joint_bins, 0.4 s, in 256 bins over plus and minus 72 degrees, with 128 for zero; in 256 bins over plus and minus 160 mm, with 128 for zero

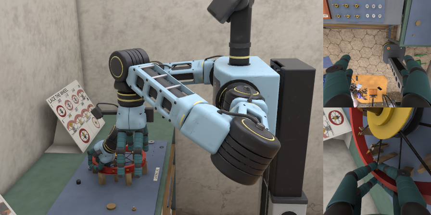R joints 89 13 -121 86 -132 81 129, 569 -121 85, 57 -42 -71, -54 46 -71, 0, tips 19 -7 130, 19 8 131, -19 5 130, -19 -5 130. L joints 98 88 -71 127 -72 112 -47, 331 341 334, 0 0 -100, 0 -100 0, 112, tips 19 66 131, 19 -66 131, -19 -66 131, -19 66 131. Torso joints 752. Base. Camera 201 1058 683, 8 -95 -30, -100 -8 -2

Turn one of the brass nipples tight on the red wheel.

129 138 136 131 136 119 125 0 128 128 128 129 128 128 128 128 128 128 128 128 128 128 128 128 128 128 128 255 128 128 128 128 128 128 128 128 128 128 128 128 128 128 128 128
